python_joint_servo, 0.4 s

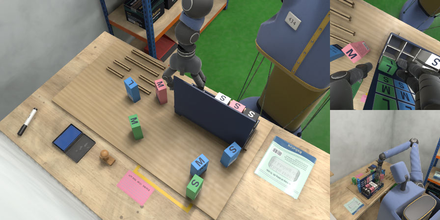R joints 133 34 -123 127 -61 19 52, 626 -134 1059, 8 5 -100, -60 80 -1, 65, tips 0 -45 177, 15 43 178, -15 43 178. Torso joints 648. Base. Camera 1016 328 1916, -28 -43 -86, -80 60 -5
arm.servo_j([2.316, 0.601, -2.146, 2.214, -1.064, 0.328, 0.905])
arm.gripper.move(0.065)
arm.move_thumb(0.000, -0.045, 0.177)
arm.move_index(0.015, 0.043, 0.178)
arm.move_middle(-0.015, 0.043, 0.178)
torso.move(0.648)
base.move(0.000, 0.000, 0.000)

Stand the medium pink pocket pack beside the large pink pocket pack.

arm.servo_j([2.369, 0.634, -2.188, 2.176, -1.065, 0.430, 0.301])
arm.gripper.move(0.066)
arm.move_middle(-0.015, 0.044, 0.178)
